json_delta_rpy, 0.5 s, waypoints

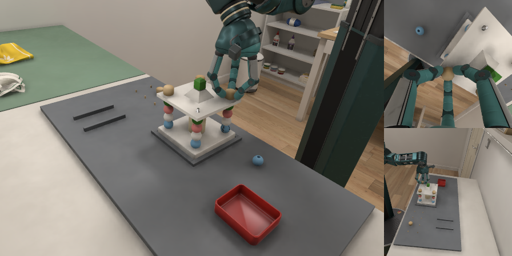R 329 259 155, 0 0 -100, 75 -66 0, 23, tips 0 -20 152, 17 10 152, -17 10 152. Base. Camera 425 835 429, -1 -83 -56, -100 -2 5

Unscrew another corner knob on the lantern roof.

{"arm": {"position": {"x": -0.5, "y": -0.5, "z": -0.4}, "rotation": {"roll": -0.2, "pitch": 0.0, "yaw": -50.1}, "grip": 0.23, "thumb": {"thumb_x": 0.0, "thumb_y": -3.4, "thumb_z": 0.1}, "index": {"index_x": 2.5, "index_y": 1.3, "index_z": 0.0}, "middle": {"middle_x": -2.9, "middle_y": 1.8, "middle_z": 0.1}}, "base": {"forward": 0.1, "left": 0.0, "turn_left": 0.0}}
